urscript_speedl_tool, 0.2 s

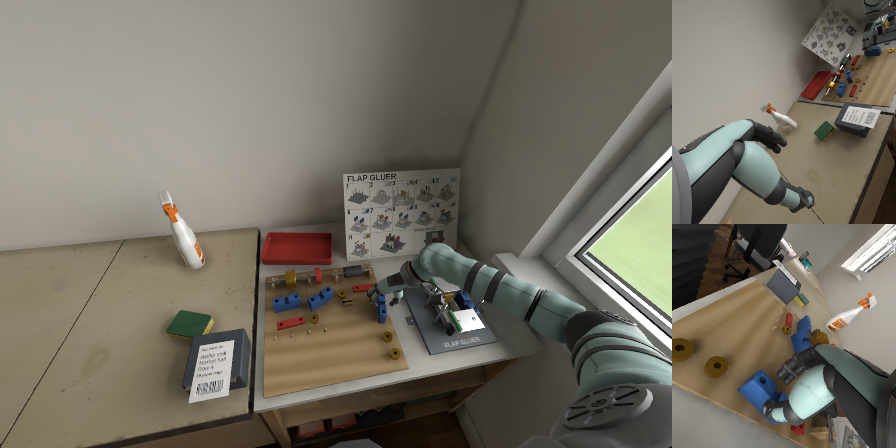R 157 623 382, 0 100 0, -100 0 4, 33, tips 12 16 104, 18 62 105, 4 63 105. L -468 280 61, 0 100 0, -14 0 -99, 64, tips 13 -1 104, 17 -78 106, 3 -77 105. Base. Head -22 36. Camera 1399, 3 66 75, 100 -4 0

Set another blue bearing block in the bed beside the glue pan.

speedl(in_tool([-0.004, 0.001, 0.076, 0.00, 0.00, 0.04]), a=5) # right
rq_move(148) # right
set_thumb([0.000, 0.000, 0.000]) # right
set_index([0.000, 0.000, 0.000]) # right
set_middle([0.000, 0.000, 0.000]) # right
speedl(in_tool([0.000, 0.000, 0.000, 0.00, 0.00, 0.00]), a=5) # left
rq_move(53) # left
set_thumb([0.000, 0.000, 0.000]) # left
set_index([0.000, 0.000, 0.000]) # left
set_middle([0.000, 0.000, 0.000]) # left
set_base([0.000, 0.000, 0.00])
set_head([0.00, 0.00])
